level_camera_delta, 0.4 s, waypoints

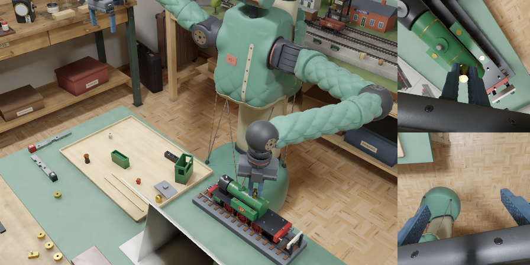R -406 717 1725, 0 100 0, -79 0 61, 110. L 174 890 899, 0 100 0, 98 0 -18, 14. Base. Camera 1047, 0 60 80, 100 -1 0

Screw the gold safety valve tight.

R500500500 L500501500500533500486
